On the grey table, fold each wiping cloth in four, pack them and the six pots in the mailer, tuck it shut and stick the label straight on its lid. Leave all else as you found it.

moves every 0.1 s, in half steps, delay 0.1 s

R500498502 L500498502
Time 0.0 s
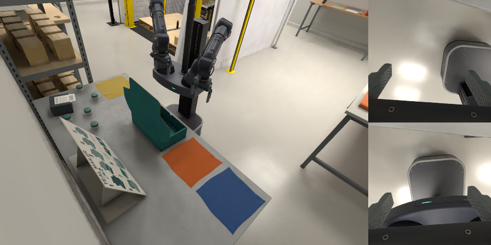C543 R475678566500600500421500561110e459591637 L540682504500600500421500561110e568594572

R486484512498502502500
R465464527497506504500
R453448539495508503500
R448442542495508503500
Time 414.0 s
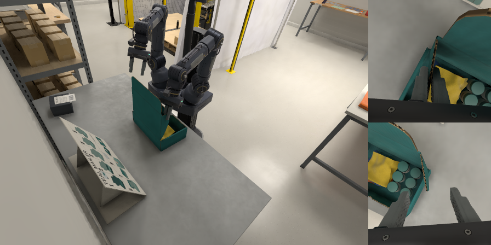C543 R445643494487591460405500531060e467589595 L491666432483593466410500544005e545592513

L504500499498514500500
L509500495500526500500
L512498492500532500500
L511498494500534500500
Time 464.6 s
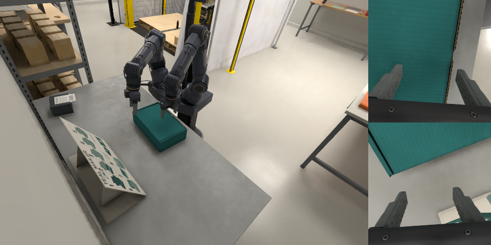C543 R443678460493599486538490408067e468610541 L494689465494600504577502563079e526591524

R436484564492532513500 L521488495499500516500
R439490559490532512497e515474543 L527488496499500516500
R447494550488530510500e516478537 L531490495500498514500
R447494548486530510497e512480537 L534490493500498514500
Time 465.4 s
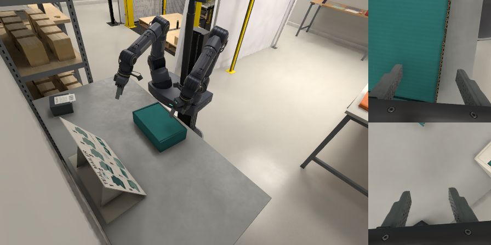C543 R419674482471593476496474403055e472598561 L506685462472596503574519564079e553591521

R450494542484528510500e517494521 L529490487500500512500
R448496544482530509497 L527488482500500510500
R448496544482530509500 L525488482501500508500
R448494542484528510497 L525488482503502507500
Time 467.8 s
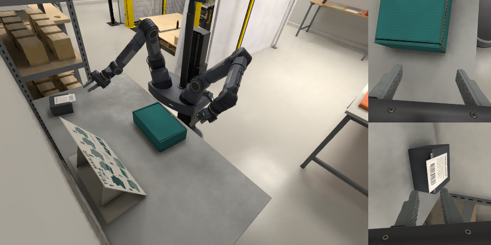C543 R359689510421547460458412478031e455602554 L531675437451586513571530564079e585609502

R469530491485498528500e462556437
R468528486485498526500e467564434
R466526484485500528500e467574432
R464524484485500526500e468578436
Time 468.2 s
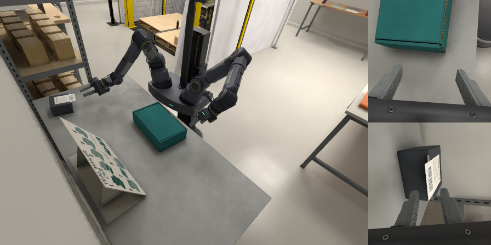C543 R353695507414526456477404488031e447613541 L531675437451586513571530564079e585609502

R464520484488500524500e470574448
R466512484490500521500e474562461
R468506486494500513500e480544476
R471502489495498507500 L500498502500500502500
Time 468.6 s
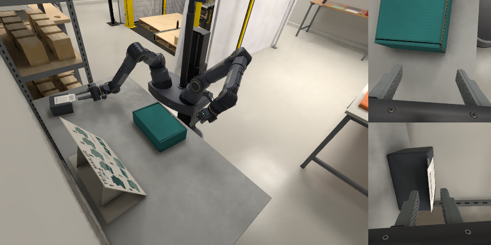C543 R345699503411508455493400496031e441628530 L531675437451586513571530564079e585609502

R473500489
R477498490497500504500
R485498495
hold
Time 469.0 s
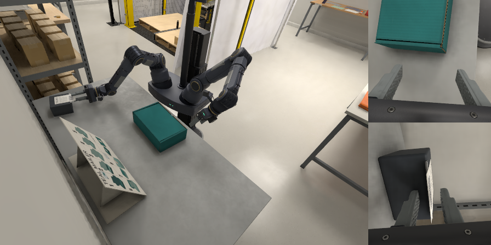C543 R340699500411505454496400498031e438632528 L531675437451586513570531564079e585609502

hold
hold
R500498502500500500495
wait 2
R502500502500500500495
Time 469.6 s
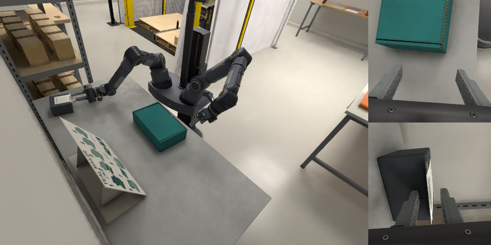C543 R340699500411505454496400498029e437633528 L531675437451586513570531564079e585609502

R502500502500500500495
R500500502500500500495
R499498504500500500495
R499498504500500500495
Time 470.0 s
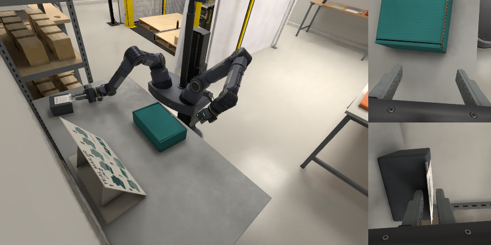C543 R340699500411505454496400498019e437633528 L531675437451586513570531564079e585609502

R500498502500500500495
R500500502500500500496
R500500502500500500497
R500500502500500500497
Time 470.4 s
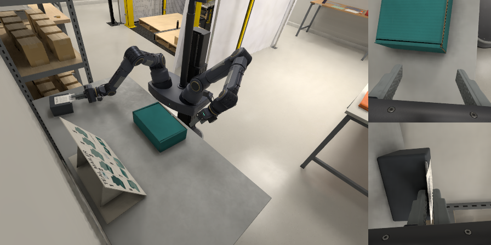C543 R340699500411505454496400498009e437633528 L531675437451586513570531564079e585609502

R500498502
R500498502500500500497
hold
hold
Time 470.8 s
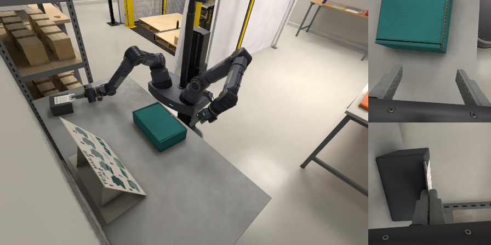C543 R340699500411504454496400498000e437633528 L531675437451586513570531564079e585609502

hold
hold
R501500504501500496500
R503498505503500492500
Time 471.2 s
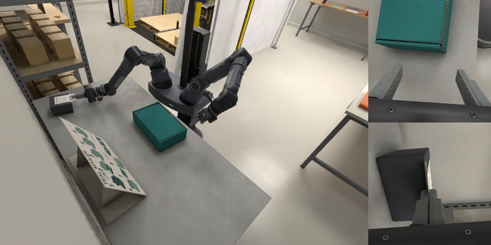C543 R340699500411504454496400498000e437633528 L531675437451586513570531564079e585609502

R507494505506500491500
R509490508503500492500
R509488508503500492500
R509488508503500492500
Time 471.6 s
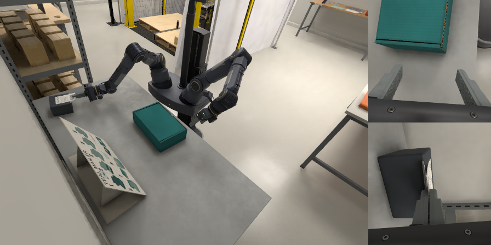C543 R341698501411511455491401495000e439629530 L531675437451586513570531564079e585609502

R511486508503500494500
R514484511503500494500
R516484511503500494500
R516484511503500494500
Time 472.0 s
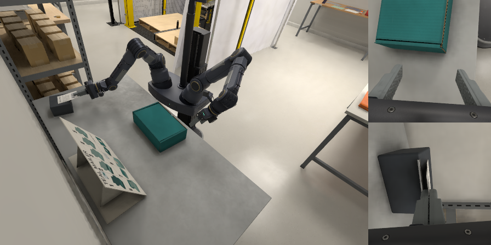C543 R344695502412516455486401493000e441623533 L531675437451586513570531564079e585609502

R509488508501500496500
hold
hold
hold
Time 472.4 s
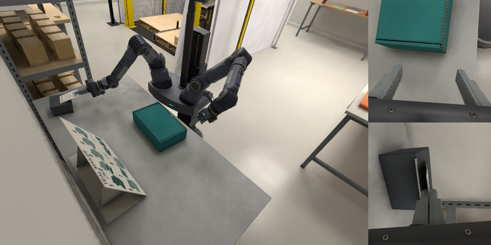C543 R346693503413518455484402492000e443619536 L531675437451586513570531564079e585609502

hold
R518470515
R536444524500500502500
R551436523497498504500
R553446513
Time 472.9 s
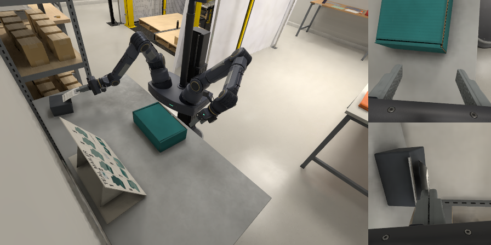C543 R349687505413518455484402492000e446614540 L531675437451586513570531564079e585609502

R559452498497496504500
R567458487497494504500
R575464478499494504500
R580468473500496502500
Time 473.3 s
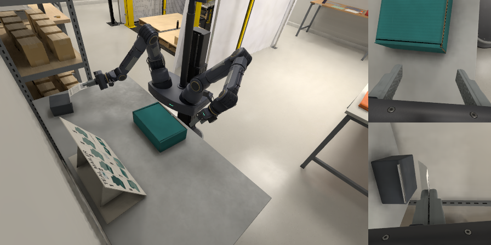C543 R362677505414515452487401493000e458606547 L531675437451586513570531564079e585609502

R578478471498496502500
R574486472498494502500
R574490470500494502500
R574490470500494500500
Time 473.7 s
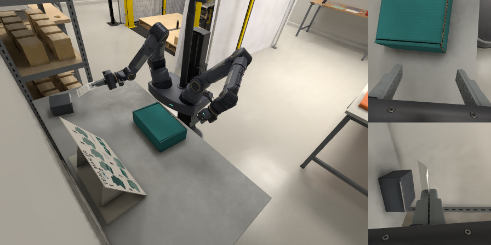C543 R378673499415514449488401493000e473604550 L531675437451586513570531564079e585609502

R574492468500494500500e562508515
R572494468e562510515
R573494466500496500500e565516513
R575496464500494500500
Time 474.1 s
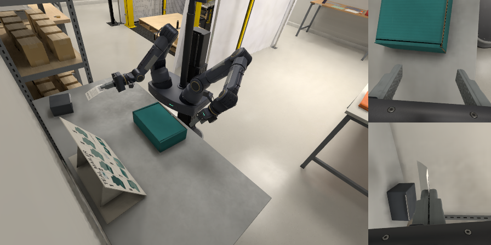C543 R394671492417514446489401492000e487606553 L531675437451586513570531564079e585609502

R575496462498494500500
R576496460498494500500
R574498460500494500500
R569498461500494500500
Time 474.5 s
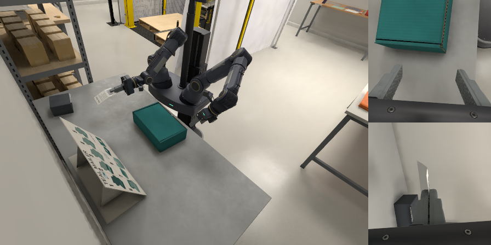C543 R410670484419513442489401492000e501610556 L531675437451586513570531564079e585609502

R545498475
R517498493
R500498502
hold
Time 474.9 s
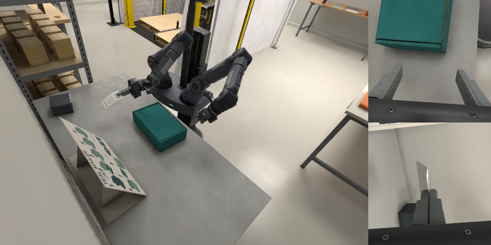C543 R420670478421513440489401492000e508614558 L531675437451586513570531564079e585609502

hold
hold
R497498504
hold
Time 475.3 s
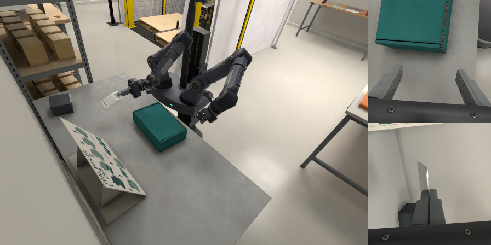C543 R420670478421513440489401492000e508614558 L531675437451586513570531564079e585609502

R497498504
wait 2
B497503500
B487510500
B474520500
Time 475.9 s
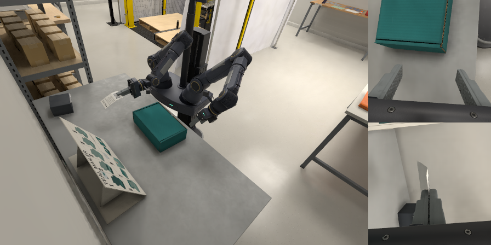C543 R419670478421514440489401492000e508614558 L531675437451586513570531564079e586609502

B465528500
B463530500
B465528500
B476519500
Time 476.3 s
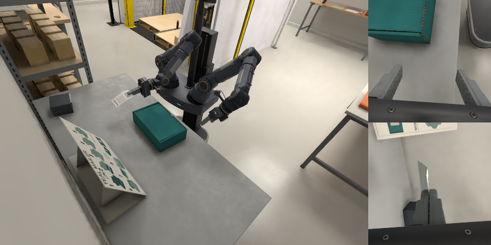C543 R436670482421513440489401492000e525614562 L548675441451586513570531564079e602609506

B489509500
hold
hold
hold
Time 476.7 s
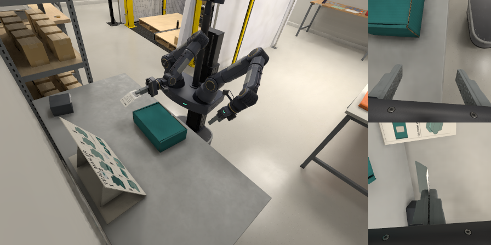C543 R444670484421513440489401492000e532614564 L555675443451586513570531564079e610609508

hold
hold
hold
hold
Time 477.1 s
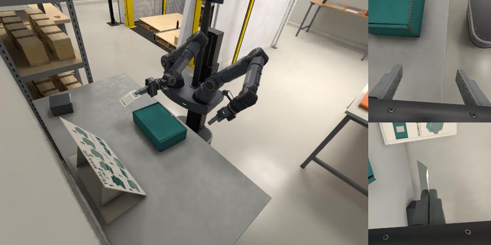C543 R444670484421513440489401492000e532614564 L555675443451586513570531564079e610609508

R527502494 L475490494505488495497
R555504487500498498500 L450482485512476490500
R570506483 L436480483514470488500
R563506484502498498500 L438482485512470488500
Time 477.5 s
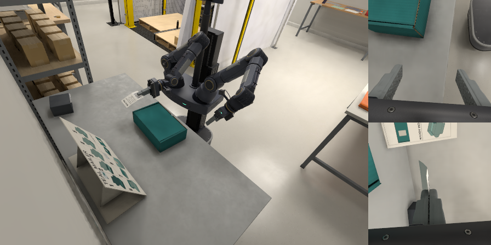C543 R449671482421514440489401492000e536616566 L550674441453587513566526571079e608609505

R559510486502498498500e502494512 L437484487512470488497
R555508485503498496500e485482508 L437488487514470488500
R549508486e489488504 L435490489514470488497
R543508485500498498500 L437492491512470488500
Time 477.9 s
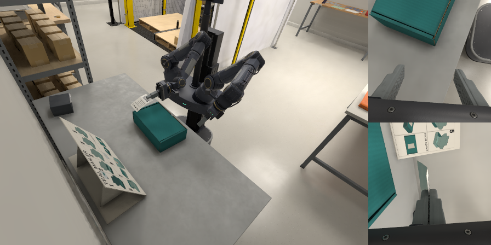C543 R462673479422516439487401490000e537615569 L537671437458590512550512586073e602610497

R539510486500498498500 L436494493512470488497
R535510488 L436498493512470488500
R531510487502500498500 L434500495510470488497
R529510487 L431502499510468488500
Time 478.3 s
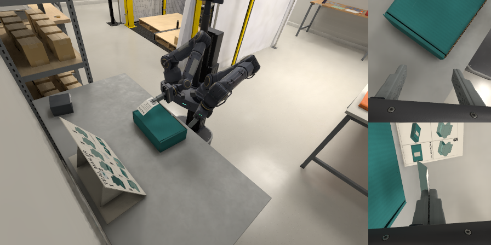C543 R471675475423518438486402489000e538615569 L524670435464592513531499595067e594613489

R528510489 L431504501508468487497
R528512489500498498500 L433508501508468487500
R526512490 L431510501510468488497
R522512490 L429512502510470488500
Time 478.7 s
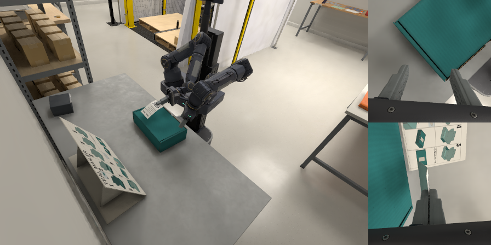C543 R477678472424519438485402488000e538617567 L509672434470595512508490599061e583615483

R520514491 L428514504510470488497
R519514493500500498500e508514491 L428514508510470488500
R515514494e508514491 L430518508508470487497
R511514496e506512491 L432518509508470489500
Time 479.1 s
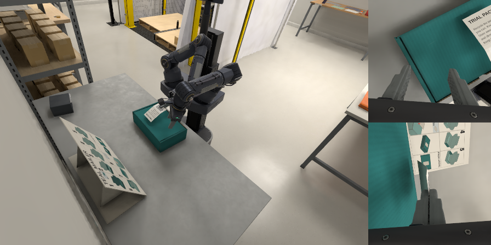C543 R481681470424520438484402488000e539619565 L494675435476596514485482597055e568619477

R504508499e501506492 L456512509505480493497
R502502500e501502496
Re500500498 L500498502500500500497
hold
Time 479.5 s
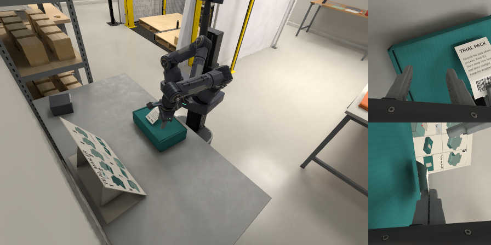C543 R483683469424520438484402488000e540620564 L485678436480597515470480593049e559622475

L499500504500500500497
L499498504
L500496502498500502497
L500498502
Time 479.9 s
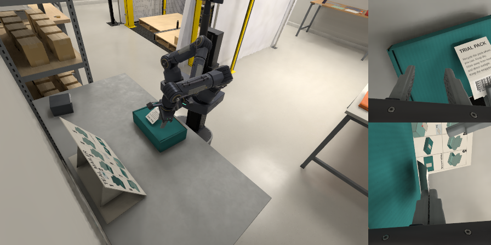C543 R483683469424520438484402487000e540620564 L485678436480597515470480593043e559622475

L499498504500500500496
R499506504 L489500516499494494500
R499516504 L479504531496486489500
R499522504 L471508542494480487500
